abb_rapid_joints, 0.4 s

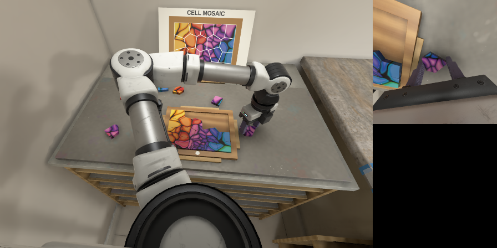R joints -32 100 93 117 83 82 -117, 629 -195 40, 1 0 -100, 54 -84 1, 55. Torso joints 624. Base. Head 5 53. Camera 244 7 547, 60 5 -80, 9 -100 0
MoveAbsJ [-32.1,100.0,93.2,117.4,82.9,82.5,-117.0], vmax, fine, tool0;
g_MoveTo 54.6;
Set_torso [624.0];
Set_base [0.0,0.0,0.0];
Set_head [5.2,53.1];

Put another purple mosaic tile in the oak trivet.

MoveAbsJ [-32.4,100.6,92.1,117.4,81.9,83.1,-116.5], vmax, fine, tool0;
g_MoveTo 48.5;
Set_base [-0.1,-0.1,0.0];
Set_head [5.1,53.0];
